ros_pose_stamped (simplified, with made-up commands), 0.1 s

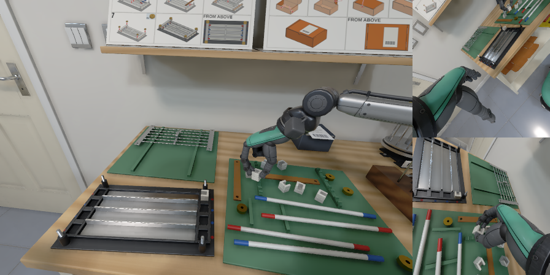R 553 -187 897, -10 -5 -99, 69 71 -11, 16, tips 15 31 124, 24 63 125, 6 62 125, -10 41 57, -22 41 51. L 304 386 1011, 0 1 -100, -86 50 1, 96, tips 15 12 123, 21 -106 124, 4 -106 125, -13 -107 122, -28 -104 102. Base. Head -6 14. Camera 217 -10 1196, 86 -10 -49, -10 -99 3
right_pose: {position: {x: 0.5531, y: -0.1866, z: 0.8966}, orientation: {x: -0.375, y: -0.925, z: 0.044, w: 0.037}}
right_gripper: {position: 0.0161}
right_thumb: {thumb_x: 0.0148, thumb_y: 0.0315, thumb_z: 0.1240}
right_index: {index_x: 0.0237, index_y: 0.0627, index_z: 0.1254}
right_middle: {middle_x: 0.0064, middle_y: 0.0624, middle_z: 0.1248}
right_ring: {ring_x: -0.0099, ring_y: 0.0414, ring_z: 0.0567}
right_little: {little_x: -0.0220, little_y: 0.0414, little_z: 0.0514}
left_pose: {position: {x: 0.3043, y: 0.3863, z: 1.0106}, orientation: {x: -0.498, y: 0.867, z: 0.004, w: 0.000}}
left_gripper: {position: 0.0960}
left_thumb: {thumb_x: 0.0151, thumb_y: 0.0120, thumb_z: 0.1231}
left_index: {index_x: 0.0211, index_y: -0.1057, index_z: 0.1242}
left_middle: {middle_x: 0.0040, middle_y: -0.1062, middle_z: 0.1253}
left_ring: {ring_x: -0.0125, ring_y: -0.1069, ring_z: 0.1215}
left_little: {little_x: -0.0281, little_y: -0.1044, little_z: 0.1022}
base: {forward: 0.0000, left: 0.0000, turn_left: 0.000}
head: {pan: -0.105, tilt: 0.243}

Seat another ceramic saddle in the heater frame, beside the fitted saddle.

right_pose: {position: {x: 0.5352, y: -0.1346, z: 0.8960}, orientation: {x: -0.279, y: -0.958, z: 0.052, w: 0.049}}
right_gripper: {position: 0.0013}
right_thumb: {thumb_x: 0.0157, thumb_y: 0.0392, thumb_z: 0.1219}
right_index: {index_x: 0.0226, index_y: 0.0590, index_z: 0.1242}
right_middle: {middle_x: 0.0061, middle_y: 0.0587, middle_z: 0.1242}
right_ring: {ring_x: -0.0099, ring_y: 0.0425, ring_z: 0.0560}
right_little: {little_x: -0.0215, little_y: 0.0410, little_z: 0.0520}
left_pose: {position: {x: 0.3044, y: 0.3863, z: 1.0108}, orientation: {x: -0.498, y: 0.867, z: 0.003, w: 0.000}}
